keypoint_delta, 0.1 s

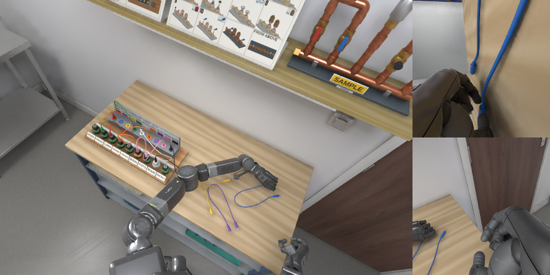R 416 952 190, -13 73 67, 98 0 19, 8, tips 17 31 106, 18 63 108, 6 43 74, -10 40 66, -22 39 59. L 481 1170 524, 69 65 30, -44 6 90, 8, tips 17 -31 106, 18 -64 108, 6 -43 74, -10 -40 66, -22 -39 60. Base. Camera 2035, 9 83 56, 99 -10 0

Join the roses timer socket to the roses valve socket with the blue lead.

R500500500495500499504500501t500500500i499500500m500500500r500500500l500500500 L499502500500500496495501508t500495500i500505500m500500499r500500500l500500500 B500500500
